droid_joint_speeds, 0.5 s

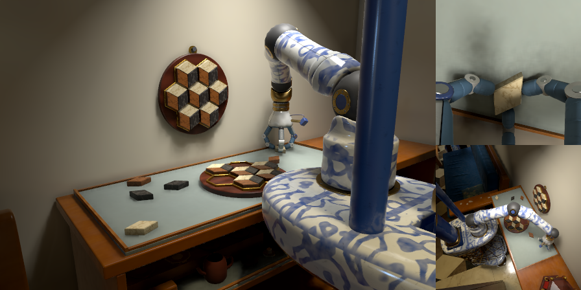R joints 13 65 -36 64 37 62 -129, 578 -299 14, 0 1 -100, 18 98 1, 39, tips 0 -28 133, 23 14 133, -24 14 133. Torso joints 537. Base. Camera -343 622 374, 79 -55 -25, -58 -82 -3

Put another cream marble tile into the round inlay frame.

[-0.08, -0.15, -0.04, 0.12, -0.03, 0.04, 0.11, 0.84, 0.000, 0.003, -0.001, -0.002, -0.002, -0.002, 0.002, -0.001, -0.002, 0.000, 0.000, 0.000, 0.000]
